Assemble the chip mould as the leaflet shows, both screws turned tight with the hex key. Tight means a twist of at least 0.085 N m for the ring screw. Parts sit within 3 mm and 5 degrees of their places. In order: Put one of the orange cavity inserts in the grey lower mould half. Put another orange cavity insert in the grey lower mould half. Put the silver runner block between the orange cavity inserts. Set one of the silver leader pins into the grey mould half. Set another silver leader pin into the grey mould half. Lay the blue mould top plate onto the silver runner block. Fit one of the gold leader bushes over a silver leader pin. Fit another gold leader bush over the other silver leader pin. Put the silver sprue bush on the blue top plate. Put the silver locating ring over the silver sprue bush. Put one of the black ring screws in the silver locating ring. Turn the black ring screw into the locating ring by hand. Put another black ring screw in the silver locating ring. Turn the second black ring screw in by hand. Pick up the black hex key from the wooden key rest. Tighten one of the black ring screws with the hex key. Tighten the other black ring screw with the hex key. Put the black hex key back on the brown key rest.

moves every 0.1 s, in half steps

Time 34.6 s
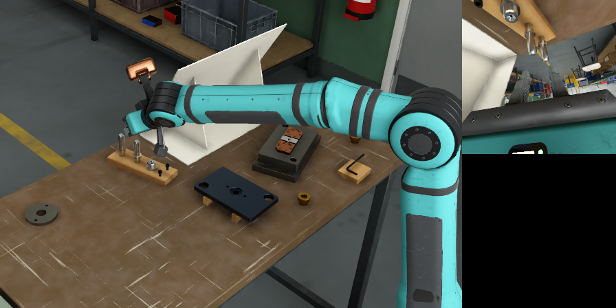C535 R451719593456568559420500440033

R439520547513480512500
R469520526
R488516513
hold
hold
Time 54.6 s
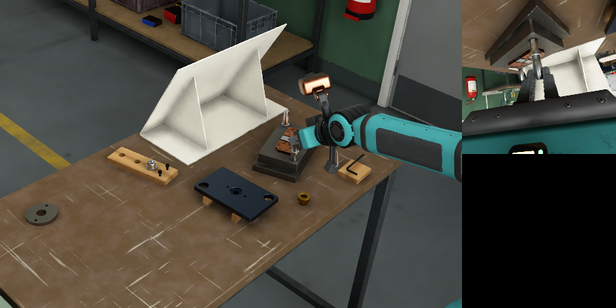C535 R554723593459563566415500447015

R500502500
hold
hold
hold
R501504499
R503512497
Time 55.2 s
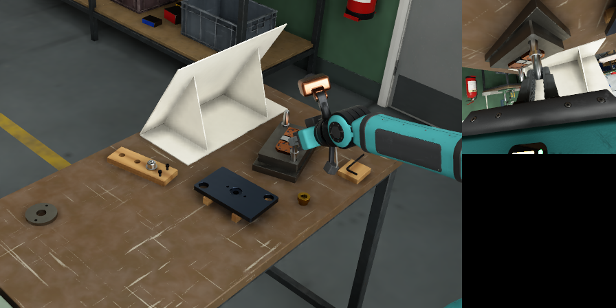C535 R554724593459563566415500447015

R503518497
R501518499
R501516499
R501514499
R501510499
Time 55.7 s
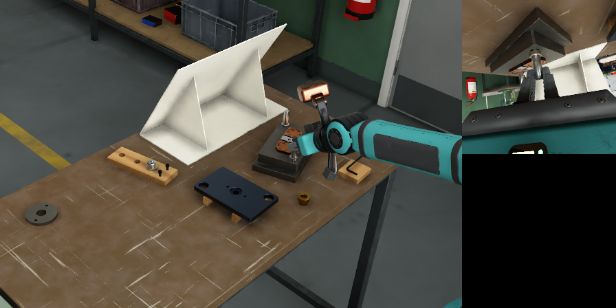C535 R554728593459563566415500447015

R501506499
R503502500
hold
hold
R501500499
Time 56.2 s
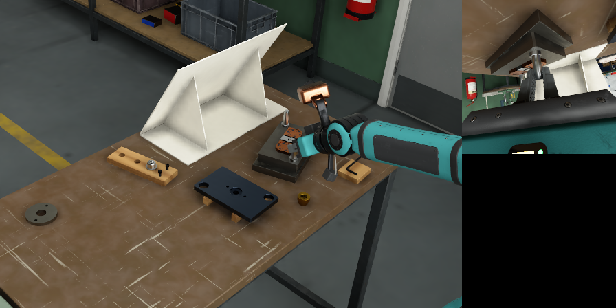C535 R554729593459563566415500447015

hold
hold
R501500499499500499511
hold
hold
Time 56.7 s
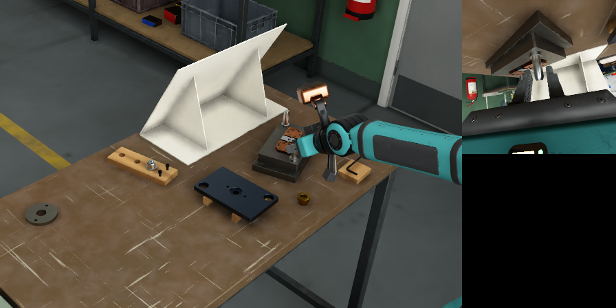C535 R554729593459563566415500447026

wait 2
R501490499
R501482499
R501470499
R501462496
R495458479491496495500
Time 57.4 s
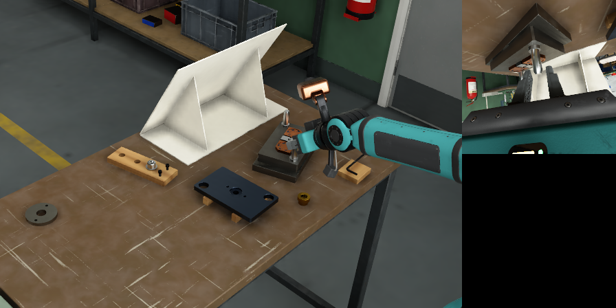C535 R554725593459563566415500447026

R489460456480492489540
R481472430473488482540
R475486413467486480540
R469500402467486477540
R464506402465486475532
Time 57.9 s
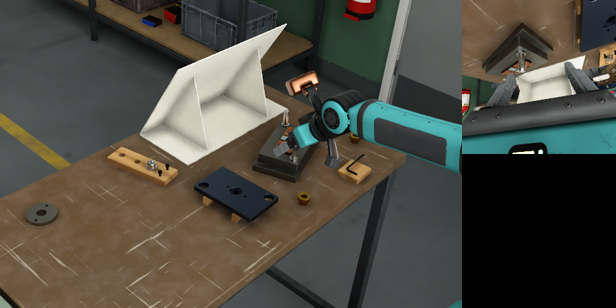C535 R550720579463578550420500441099

R454512409467486474500
R440516421467486474500
R428520439465484472500
R418522455465484472500
R413524472465484472500
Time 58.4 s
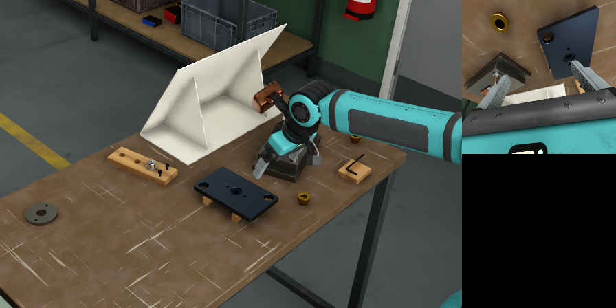C535 R537724563477594526426501432110

R412526482468486472500
R415530491470486471500
R422534492471486472500
R442536494475488477500
R463536495483492483500
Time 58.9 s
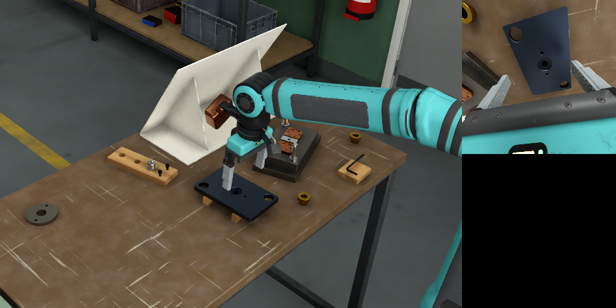C535 R520731561496600504434500425110

R484528496490496490500
R496518499
hold
hold
hold
